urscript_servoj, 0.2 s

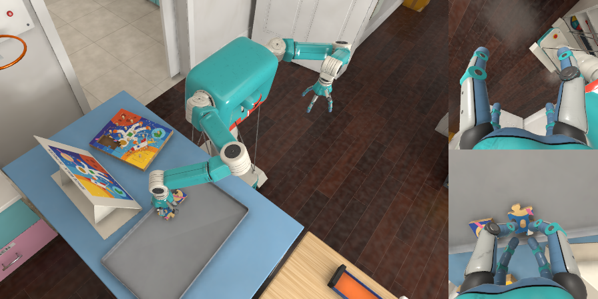R joints 102 37 118 121 -94 -72 8, 172 -603 63, -1 0 -100, -79 -61 1, 27, tips 0 -20 123, 20 0 123, 0 20 123, -20 0 123. L joints 81 59 -43 122 -75 110 -7, 368 204 211, 0 0 -100, 0 -100 0, 126, tips 0 73 123, 73 0 123, 0 -73 123, -73 0 123. Torso joints 327. Base. Camera 677 -901 1277, -35 46 -82, 76 65 5
servoj([1.7782, 0.6491, 2.0564, 2.1049, -1.6457, -1.2520, 0.1345]) # right
rq_move(201) # right
set_thumb([0.000, -0.020, 0.123]) # right
set_index([0.020, 0.000, 0.123]) # right
set_middle([0.000, 0.020, 0.123]) # right
set_ring([-0.020, 0.000, 0.123]) # right
servoj([1.4118, 1.0251, -0.7494, 2.1274, -1.3056, 1.9272, -0.1227]) # left
rq_move(0) # left
set_thumb([0.000, 0.073, 0.123]) # left
set_index([0.073, 0.000, 0.123]) # left
set_middle([0.000, -0.073, 0.123]) # left
set_ring([-0.073, 0.000, 0.123]) # left
set_torso([0.327])
set_base([0.000, 0.000, 0.0000])

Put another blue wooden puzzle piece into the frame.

servoj([1.7775, 0.6484, 2.0588, 2.1020, -1.6422, -1.2507, 0.1364]) # right
rq_move(200) # right
set_index([0.021, 0.000, 0.123]) # right
set_middle([0.000, 0.021, 0.123]) # right
set_ring([-0.021, 0.000, 0.123]) # right
